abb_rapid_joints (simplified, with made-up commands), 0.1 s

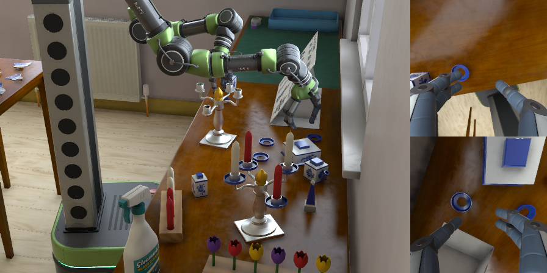R joints 9 24 72 23 -63 144, 675 -278 790, 0 0 -100, -92 -39 0, 59, tips 0 -39 145, 12 37 146, -12 38 146. L joints -24 7 100 42 -108 95, 427 -10 810, 0 0 -100, -53 -85 0, 60, tips 0 39 146, 12 -38 146, -12 -38 147. Torso joints 597. Base. Camera 291 -1853 1578, 4 88 -47, 100 -5 0
T_ROB_R: MoveAbsJ [9.2,24.3,72.2,22.7,-62.7,143.7], v10, fine, tool0;
T_ROB_R: g_MoveTo 59.0;
T_ROB_R: Set_thumb [0.0,-38.7,145.4];
T_ROB_R: Set_index [11.5,37.4,146.1];
T_ROB_R: Set_middle [-11.5,37.5,146.4];
T_ROB_L: MoveAbsJ [-24.1,6.5,100.4,41.8,-107.9,94.8], v10, fine, tool0;
T_ROB_L: g_MoveTo 59.9;
T_ROB_L: Set_thumb [0.0,39.4,145.7];
T_ROB_L: Set_index [11.5,-37.6,146.5];
T_ROB_L: Set_middle [-11.5,-37.5,146.5];
Set_torso [597.3];
Set_base [0.0,0.0,0.0];

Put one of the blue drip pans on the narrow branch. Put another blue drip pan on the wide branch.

T_ROB_R: MoveAbsJ [8.8,28.9,63.0,22.9,-58.0,143.2], v400, fine, tool0;
T_ROB_R: g_MoveTo 59.5;
T_ROB_R: Set_thumb [0.0,-39.0,145.4];
T_ROB_R: Set_index [11.5,36.8,145.9];
T_ROB_R: Set_middle [-11.5,37.8,146.4];
T_ROB_L: MoveAbsJ [-21.5,4.6,100.4,41.2,-103.8,96.8], v150, fine, tool0;
T_ROB_L: g_MoveTo 60.2;
T_ROB_L: Set_thumb [0.0,39.6,145.9];
T_ROB_L: Set_index [11.5,-37.5,146.4];
T_ROB_L: Set_middle [-11.5,-37.5,146.4];
Set_base [0.1,0.1,0.0];
